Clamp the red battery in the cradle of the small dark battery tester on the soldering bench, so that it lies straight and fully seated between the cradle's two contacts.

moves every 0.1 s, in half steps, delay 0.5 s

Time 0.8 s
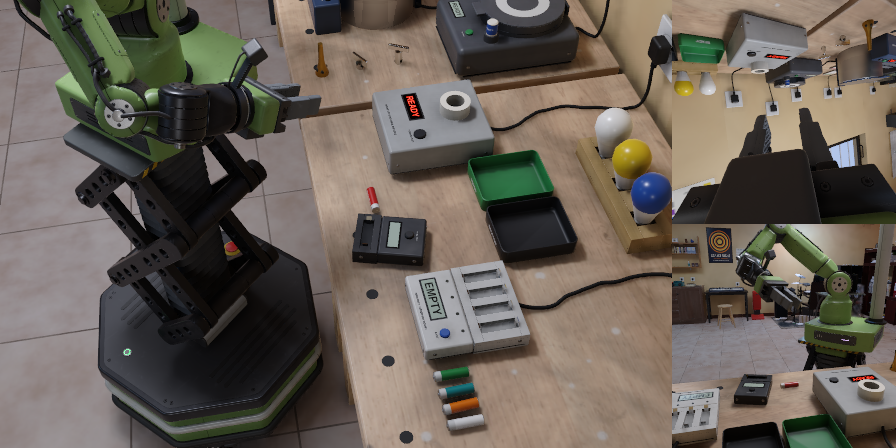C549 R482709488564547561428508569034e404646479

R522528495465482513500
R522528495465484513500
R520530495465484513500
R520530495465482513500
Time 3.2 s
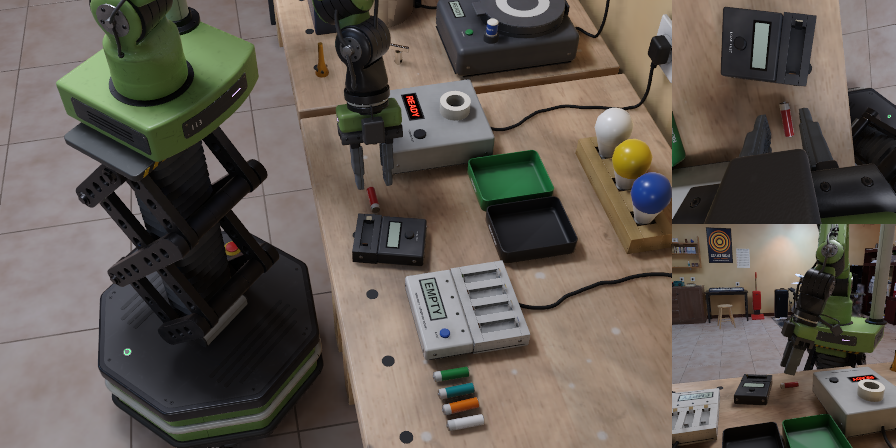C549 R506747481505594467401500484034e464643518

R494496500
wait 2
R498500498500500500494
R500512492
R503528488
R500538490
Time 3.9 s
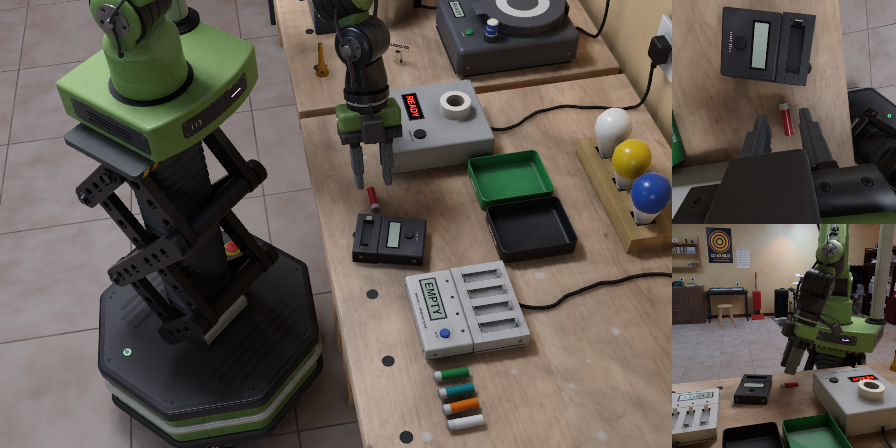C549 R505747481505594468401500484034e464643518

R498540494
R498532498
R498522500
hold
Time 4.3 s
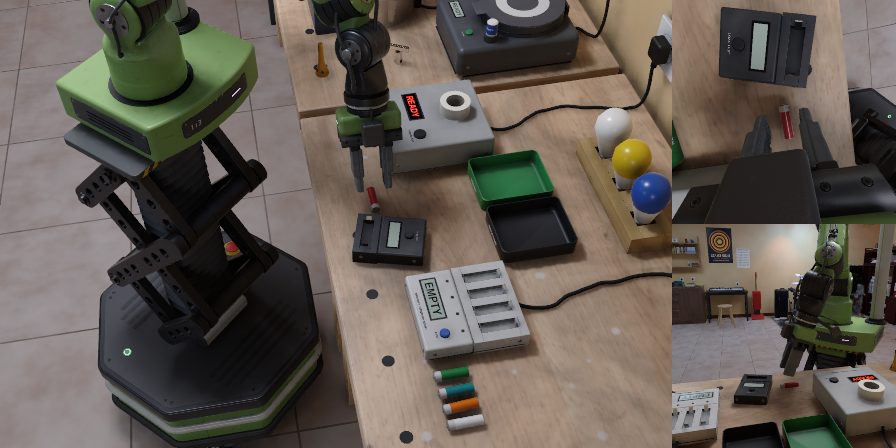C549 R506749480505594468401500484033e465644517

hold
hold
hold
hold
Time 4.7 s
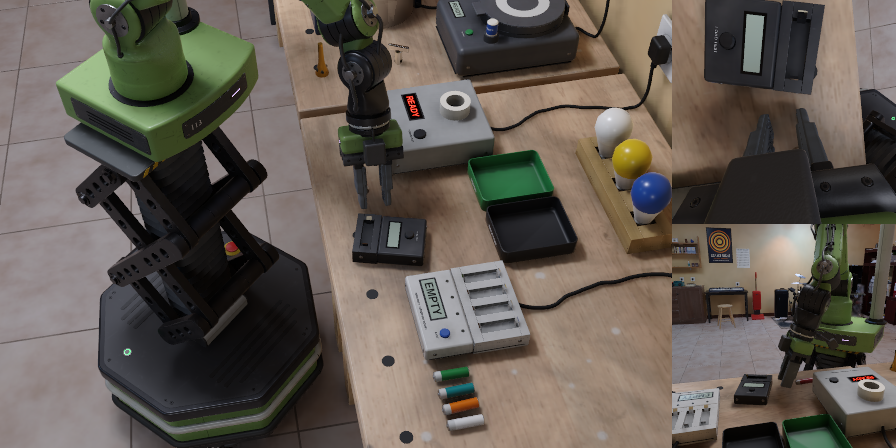C549 R506757479505594468401500484028e468650515

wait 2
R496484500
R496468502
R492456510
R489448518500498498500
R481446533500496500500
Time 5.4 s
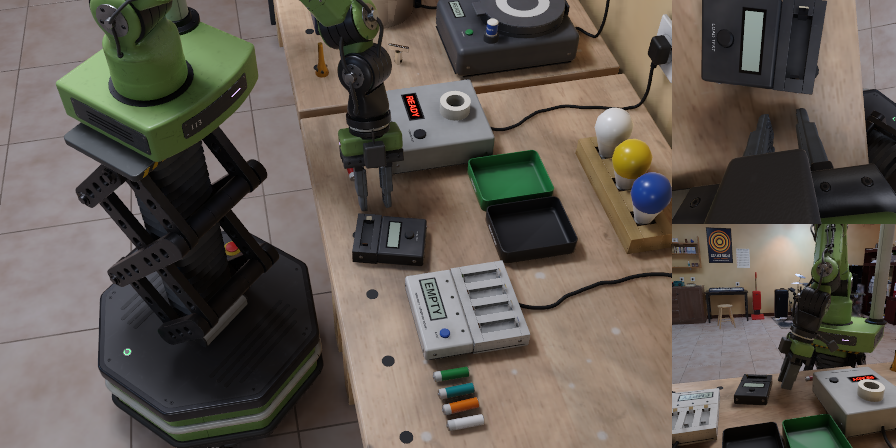C549 R506758479505594468401500484028e469651515

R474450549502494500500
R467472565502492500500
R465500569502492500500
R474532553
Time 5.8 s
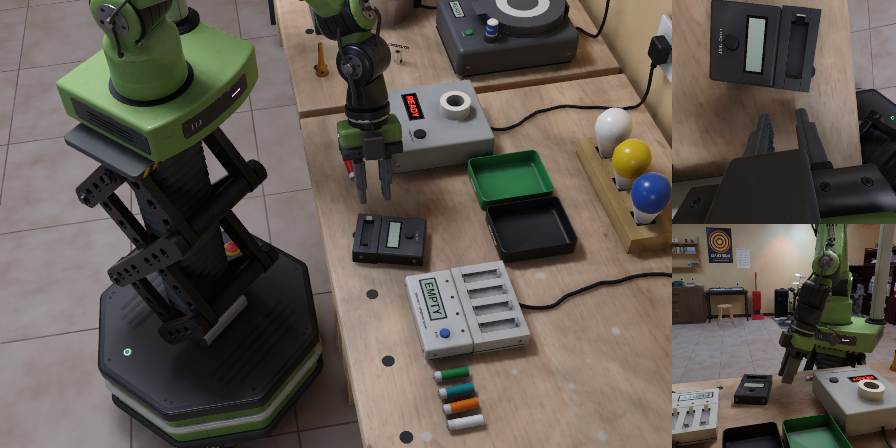C549 R506753479505594468401500484028e466647516

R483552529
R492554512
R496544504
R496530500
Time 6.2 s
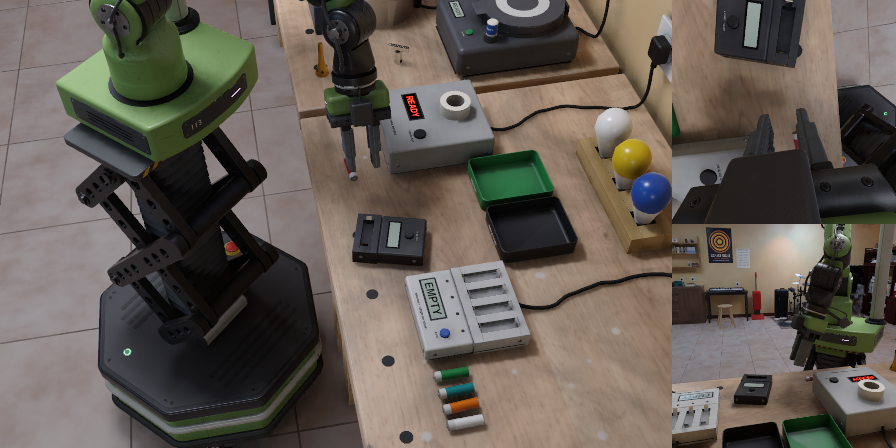C549 R501744489507595469402501480028e459638522

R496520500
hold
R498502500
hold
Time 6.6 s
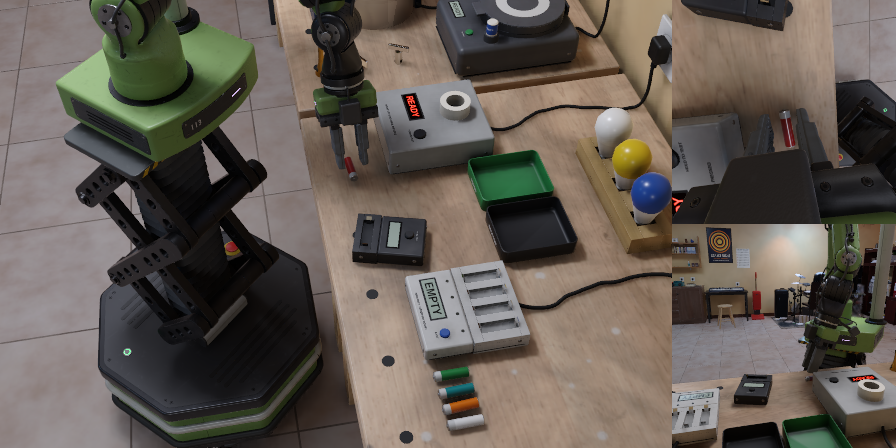C549 R497753497507595469402500478028e463641524

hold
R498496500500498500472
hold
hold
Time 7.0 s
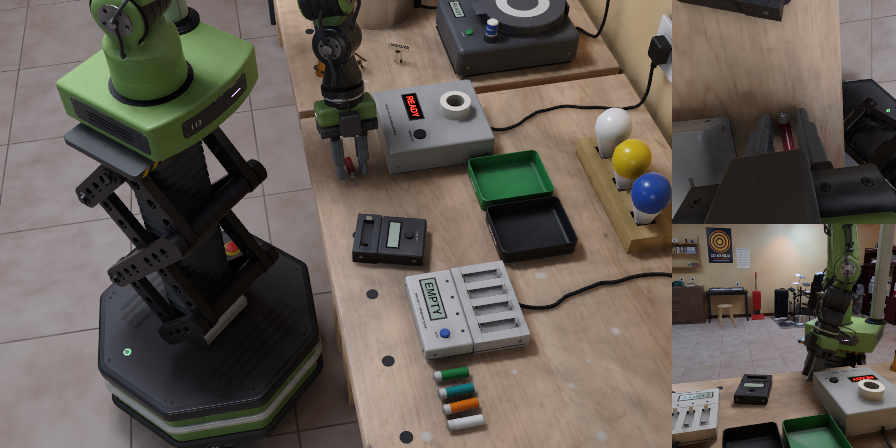C549 R497758497507595469402500478028e466644523

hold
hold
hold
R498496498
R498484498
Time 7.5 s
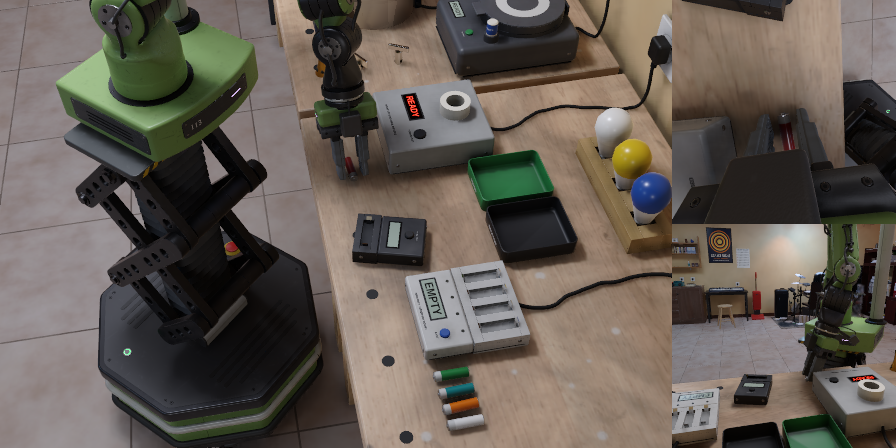C549 R497758497507595469403500477028e466644523

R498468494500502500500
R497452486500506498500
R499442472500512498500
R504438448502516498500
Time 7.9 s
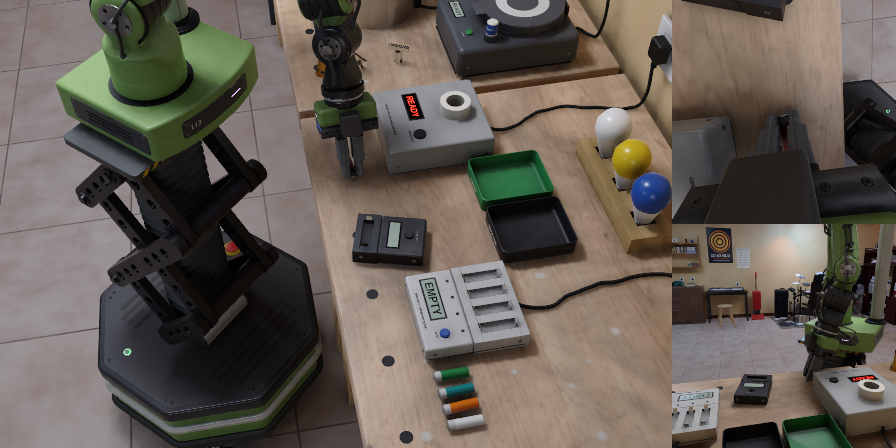C549 R497758497507595469403500477012e466644523

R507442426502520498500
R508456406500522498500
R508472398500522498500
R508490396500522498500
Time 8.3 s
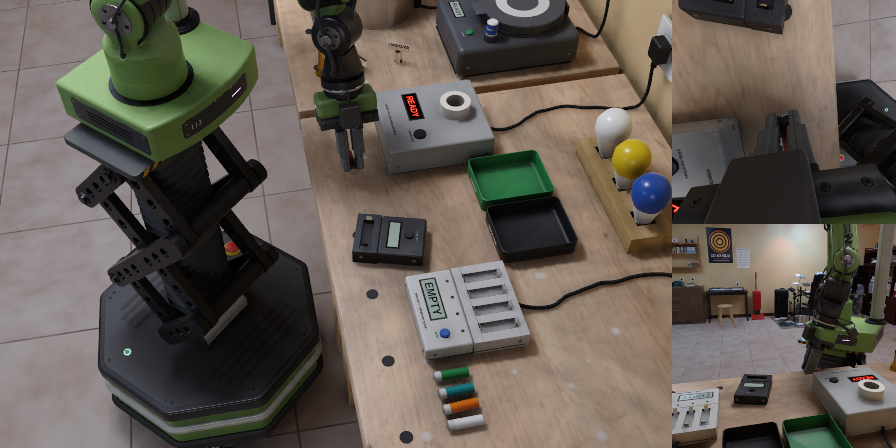C549 R497751495507595469402501480012e463641523

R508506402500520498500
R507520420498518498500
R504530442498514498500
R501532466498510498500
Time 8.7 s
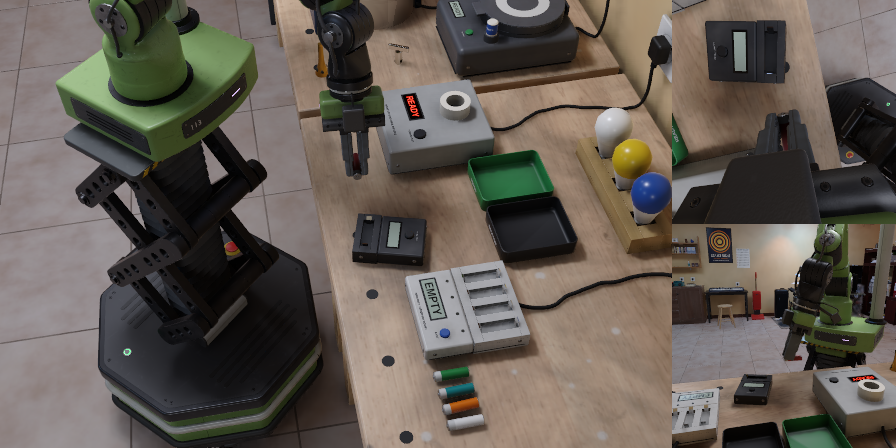C549 R499741479503595469400502495012e458638519

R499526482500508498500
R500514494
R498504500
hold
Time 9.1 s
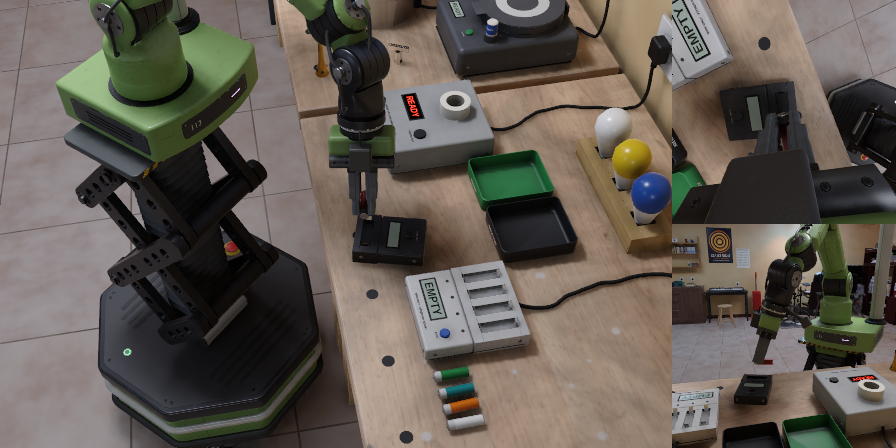C549 R502743460500595469400503509012e461645509

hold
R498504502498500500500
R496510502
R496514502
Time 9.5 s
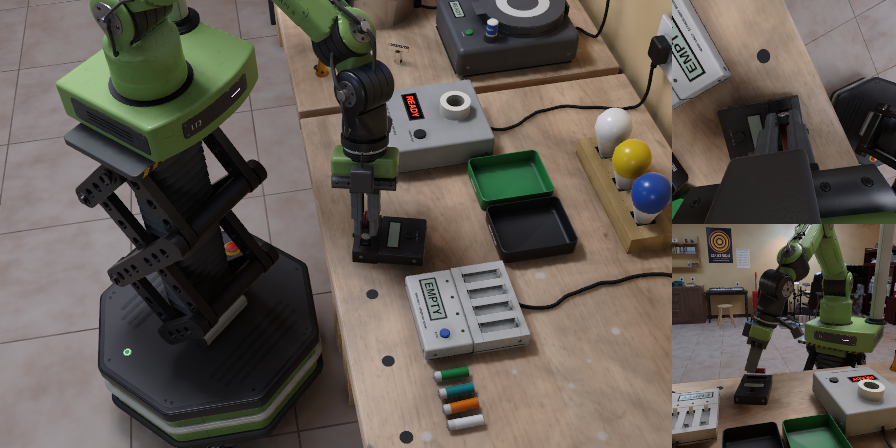C549 R502748456499595469401503514012e464650505

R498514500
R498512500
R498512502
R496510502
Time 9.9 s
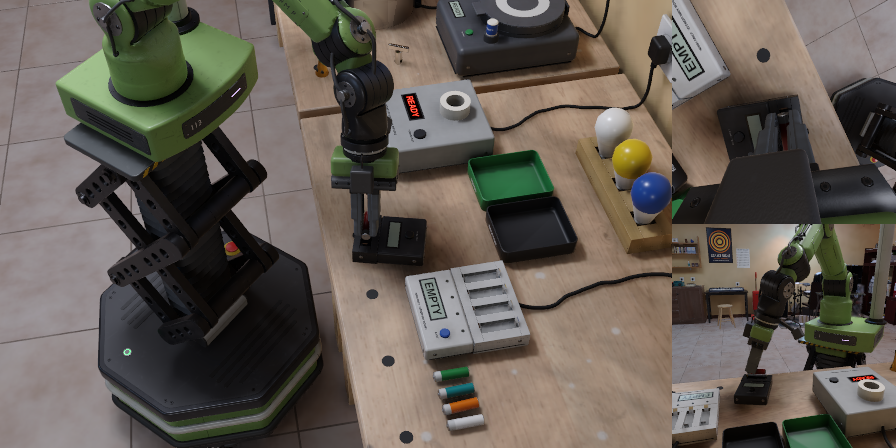C549 R502749457499595468401504514012e464651505

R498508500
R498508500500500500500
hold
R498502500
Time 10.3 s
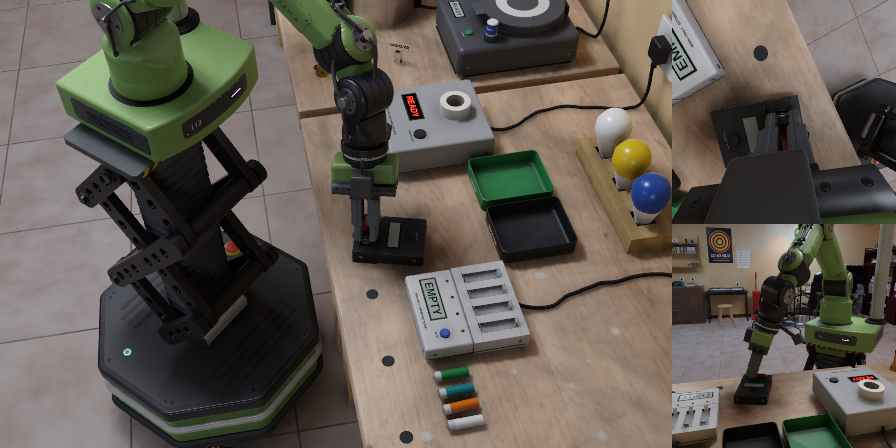C549 R502752457499595468401504514012e465652505

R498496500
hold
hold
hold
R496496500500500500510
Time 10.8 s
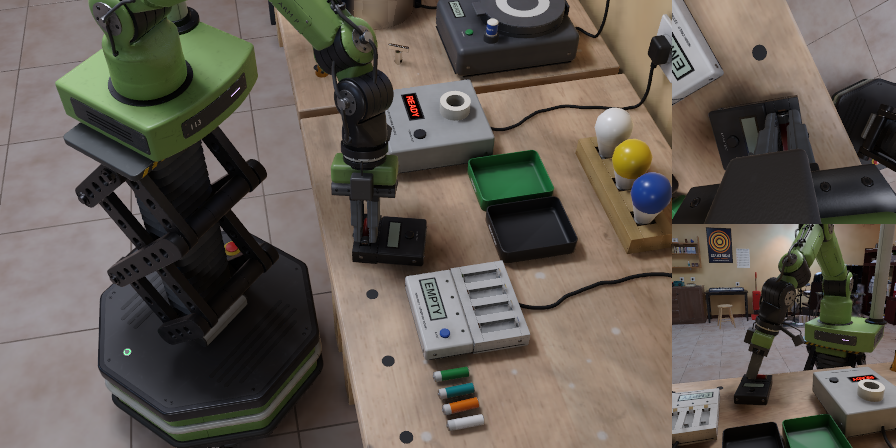C549 R502753457499595468401504514012e466653505

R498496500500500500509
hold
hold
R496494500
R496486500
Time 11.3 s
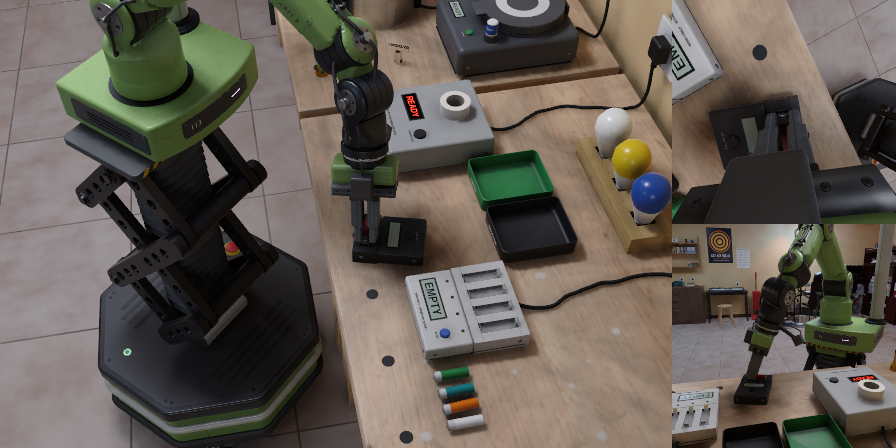C549 R502753457499595468401504514012e465653505

R496480498
R496480496
R498484496
hold
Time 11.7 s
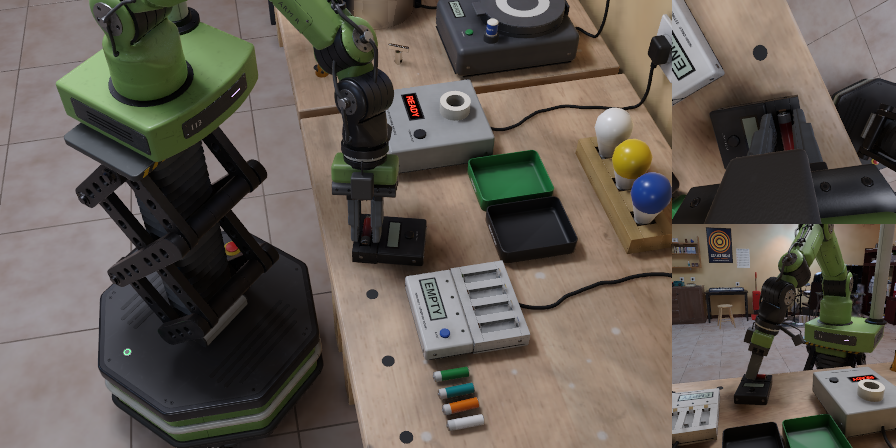C549 R502752457499595468401503514021e465653505

hold
hold
R496498500500500500487
hold
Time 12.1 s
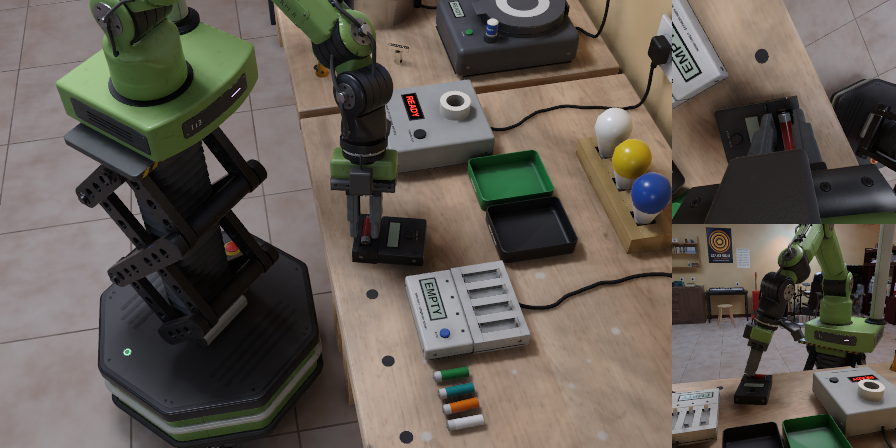C549 R502749456499595468401503514021e464651505

hold
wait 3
R498502500
R498508500
R496512500
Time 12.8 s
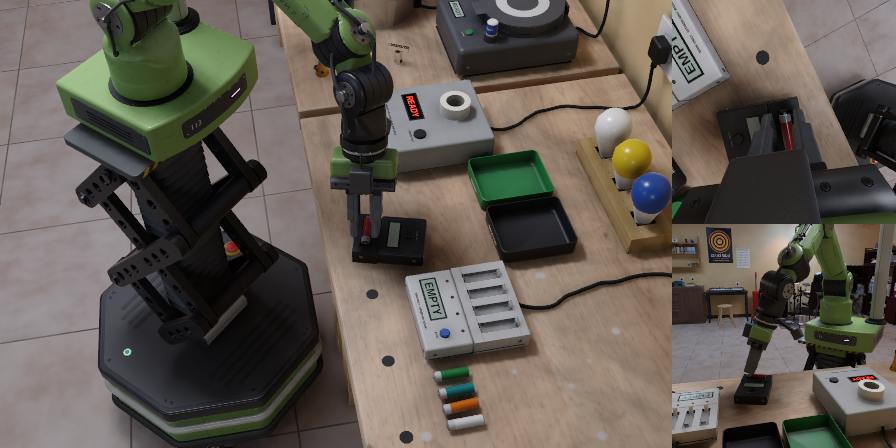C549 R502749456499595468401503514019e464651505

R496512500
R498512500
R498512500
R496512500
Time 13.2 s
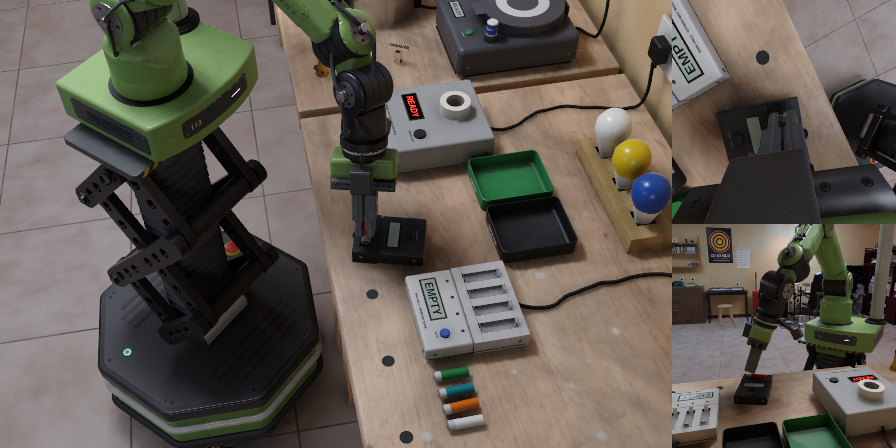C549 R502749456499595468401503514007e464651505

hold
R498512500
hold
hold
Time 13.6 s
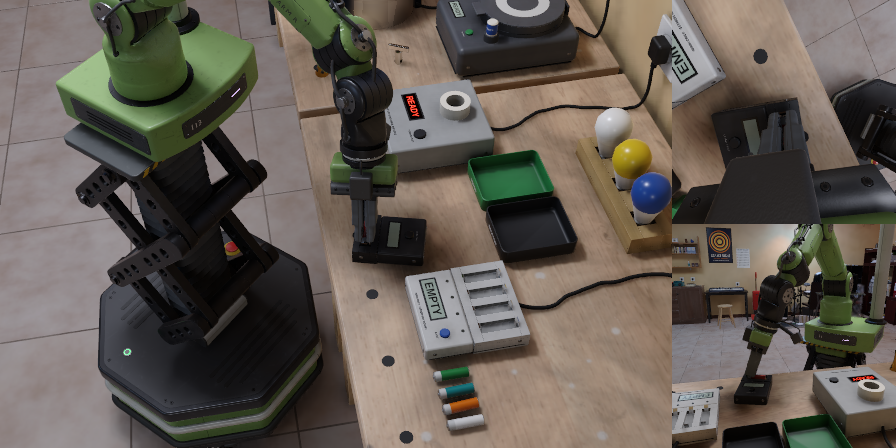C549 R502751456499595468401504514007e465652505

R496488500500500500540
R496464502500500500540
R496440504500500500540
R493426512500500500540
R491424522500500500540
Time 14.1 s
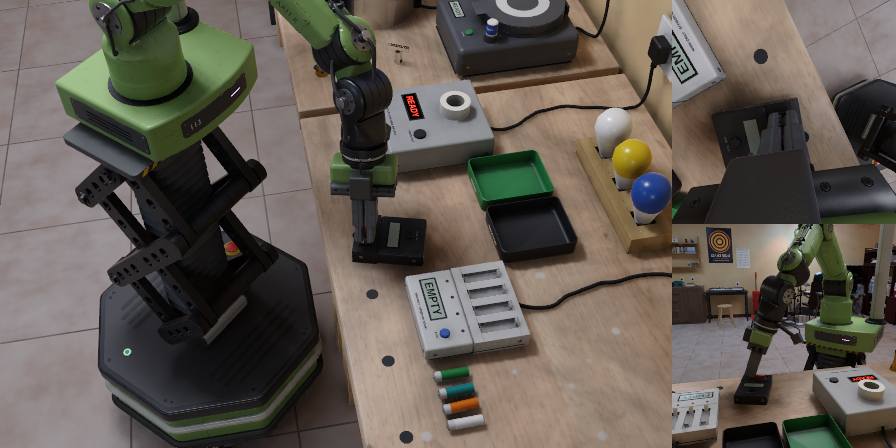C549 R502751456499595468401504514007e465653504

R491428534500500500540
R488440540500500500540
R486454541500500500540
R488466536500500500538
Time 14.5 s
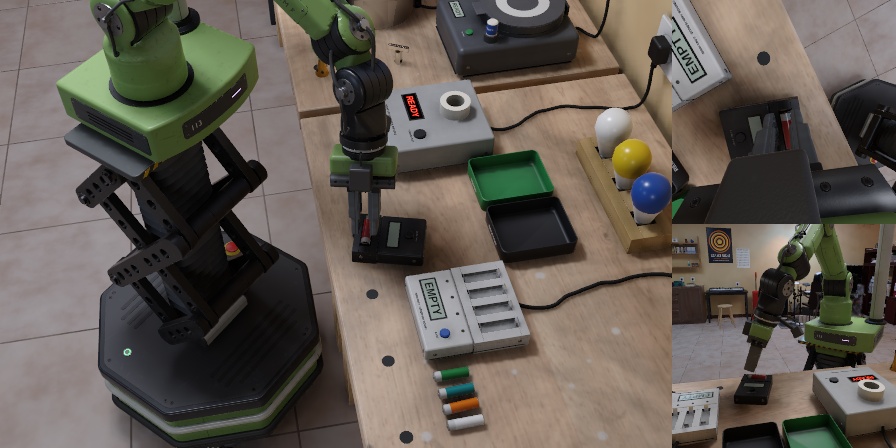C549 R501745456499595468401504514024e463649506

R489476530
R493486518
hold
hold
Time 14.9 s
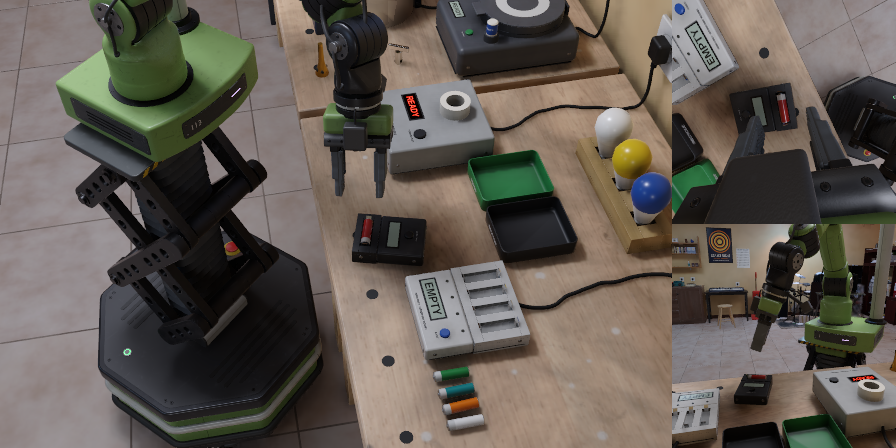C549 R500731463499595468401504514056e457639513

hold
hold
hold
hold
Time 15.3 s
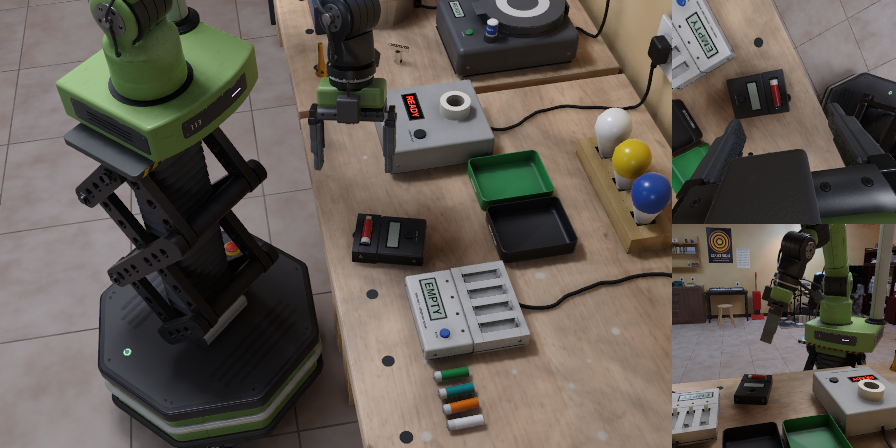C549 R498726469499595468401504514094e454635517

hold
hold
hold
hold
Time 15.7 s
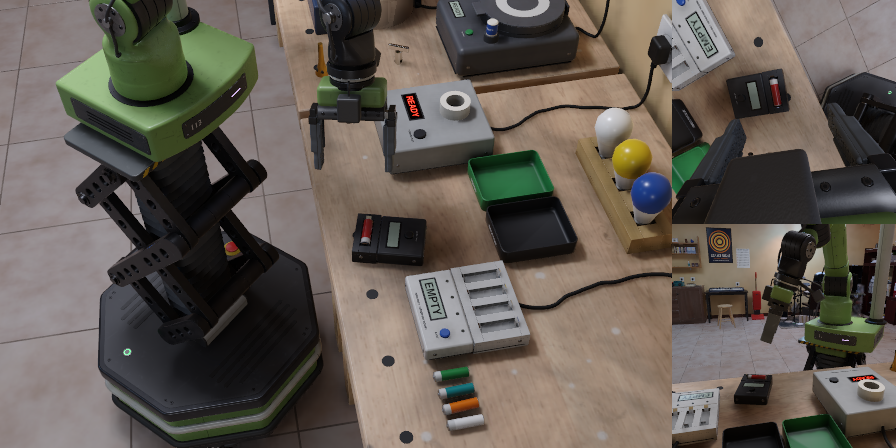C549 R498726469499595468401504514094e454635517

hold
hold
hold
hold
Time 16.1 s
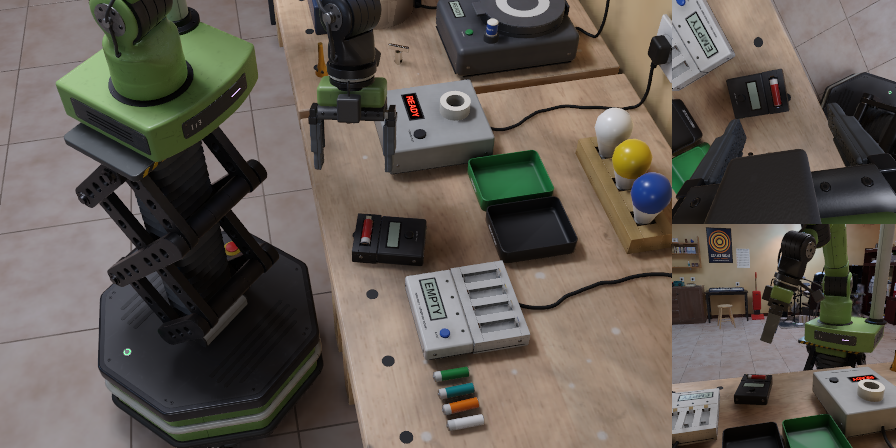C549 R498726469499595468401504514094e454635517

hold
hold
hold
hold
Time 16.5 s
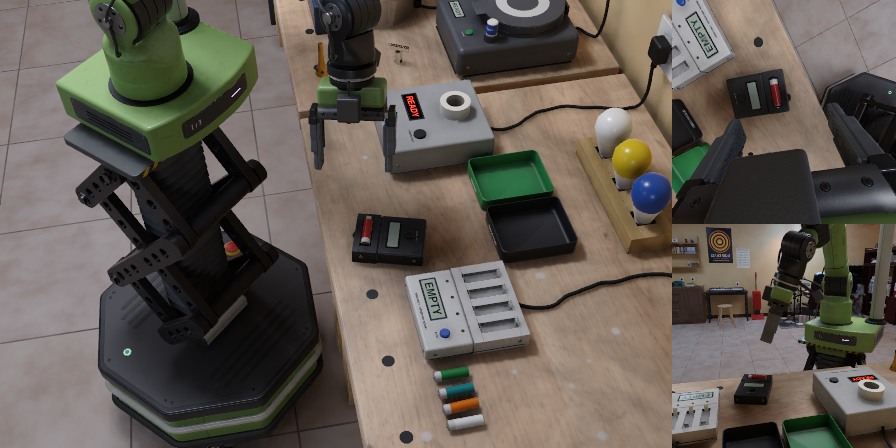C549 R498726469499595468401504514094e454635517

done
